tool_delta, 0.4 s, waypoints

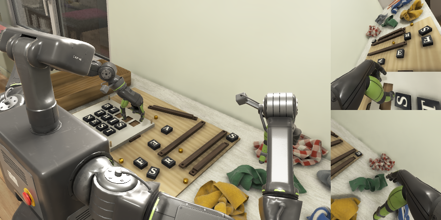R 332 505 629, 0 100 0, 66 0 75, 96, tips 15 -12 123, 21 106 124, 4 106 125, -13 107 122, -28 104 102. L -103 651 987, 0 100 -1, -99 0 14, 35, tips 15 -12 124, 15 -81 125, 6 -43 74, -9 -40 66, -21 -39 59. Base. Camera 724, 3 52 85, 100 -5 0

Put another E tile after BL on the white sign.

R500500500500500500500 L562426500500499553501t500500500i500500500m500500500r500500500l499500499 B500500500
